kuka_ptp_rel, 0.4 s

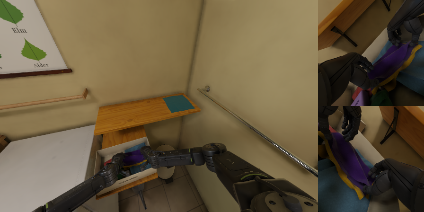R joints 46 29 -89 82 -6 -42 84, 549 -70 42, 24 6 -97, 94 25 24, 30, tips 12 18 104, 18 60 105, 3 61 105, -11 61 102, -23 63 92. L joints 43 31 -84 89 -4 -46 77, 539 67 65, 23 -6 -97, -94 25 -24, 29, tips 12 -19 105, 18 -60 105, 4 -61 105, -10 -61 102, -23 -62 92. Torso joints 805. Base. Head -20 35. Camera 137 -30 751, 76 -28 -58, -34 -94 0

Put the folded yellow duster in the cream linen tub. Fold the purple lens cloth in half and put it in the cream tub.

R: PTP_REL {A1 1.56, A2 1.03, A3 -1.16, A4 3.10, A5 5.03, A6 -2.46, A7 -2.65}
R: GRIP(33.6)
R: SET_thumb({thumb_x -0.1, thumb_y -1.8, thumb_z 0.0})
R: SET_index({index_x 0.0, index_y 3.1, index_z 0.1})
R: SET_middle({middle_x 0.0, middle_y 1.9, middle_z 0.0})
R: SET_ring({ring_x 0.0, ring_y 1.8, ring_z 0.0})
R: SET_little({little_x 0.0, little_y 1.8, little_z 0.0})
L: PTP_REL {A1 1.35, A2 0.94, A3 -1.08, A4 2.44, A5 3.78, A6 -1.92, A7 -1.26}
L: GRIP(33.8)
L: SET_thumb({thumb_x -0.2, thumb_y 3.1, thumb_z 0.0})
L: SET_index({index_x 0.0, index_y -2.9, index_z 0.0})
L: SET_middle({middle_x 0.0, middle_y -1.9, middle_z 0.0})
L: SET_ring({ring_x 0.0, ring_y -1.9, ring_z 0.0})
L: SET_little({little_x 0.0, little_y -2.8, little_z 0.0})
